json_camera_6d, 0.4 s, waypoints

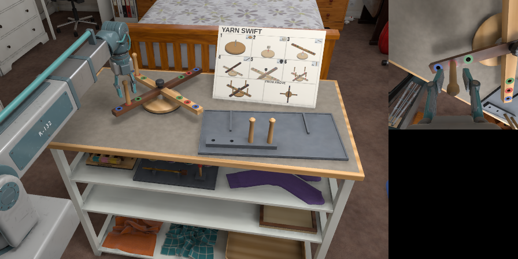R -253 -144 1225, 4 78 63, 87 -33 36, 42. Base. Camera 778, -4 -78 -62
{"arm": {"position": [-0.253, -0.144, 1.225], "rotation": [-0.490, -0.531, 0.691, 0.871, -0.334, 0.361], "gripper": 0.042}, "base": [0.000, 0.000, 0.000]}

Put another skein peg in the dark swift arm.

{"arm": {"position": [-0.155, -0.089, 1.125], "rotation": [-0.490, -0.531, 0.691, 0.871, -0.334, 0.361], "gripper": 0.042}, "base": [0.000, 0.000, 0.000]}
